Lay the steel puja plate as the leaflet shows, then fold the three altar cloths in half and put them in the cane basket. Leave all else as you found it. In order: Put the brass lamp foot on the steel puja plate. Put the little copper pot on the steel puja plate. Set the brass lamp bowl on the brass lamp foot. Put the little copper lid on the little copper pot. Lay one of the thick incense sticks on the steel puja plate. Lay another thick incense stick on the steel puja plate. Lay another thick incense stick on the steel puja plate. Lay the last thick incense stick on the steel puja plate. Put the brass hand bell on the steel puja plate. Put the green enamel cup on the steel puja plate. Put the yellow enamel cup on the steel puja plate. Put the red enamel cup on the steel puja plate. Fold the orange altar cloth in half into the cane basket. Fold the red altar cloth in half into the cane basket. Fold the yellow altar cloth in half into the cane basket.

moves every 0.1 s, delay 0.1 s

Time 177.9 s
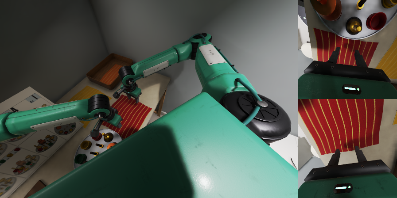C558 R475643336500600500414500552050e561569367 L453644297500600500410500544050e368578263 E468557

R500512499e497504499 L500512499
R501506499 L500506499
R500501499
hold
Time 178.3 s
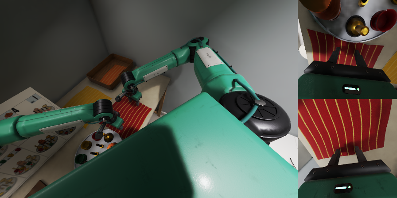C557 R475648336500600500414500552050e560571367 L453649297500600500410500544050e368580263 E468557

hold
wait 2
R500499500 L500499501
hold
hold
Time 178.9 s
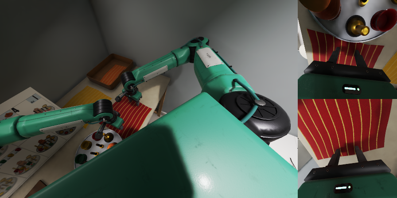C557 R475648337500600500414500552050e560571367 L453649297500600500410500544050e368580263 E468557

hold
R500501499 L500501499
R500503499 L500503499
R501503499 L500503499
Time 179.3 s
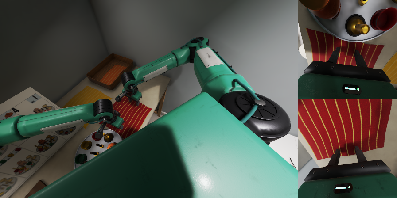C557 R475648337500600500414500552050e560572367 L453649297500600500410500544050e368581263 E468557

R501503499 L501503499
R501503498 L501503498
R501503498 L500503498
L500502499
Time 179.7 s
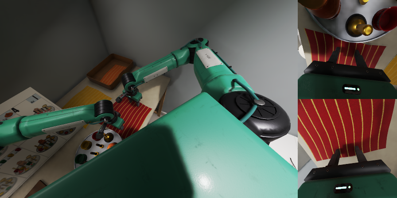C558 R475650336500600500414500552050e560572367 L453651297500600500410500544050e369581263 E468557

hold
hold
L500501499
L500502499
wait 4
L500501499
hold
hold
R501500499500500500495 L500501499500500500495
hold
hold
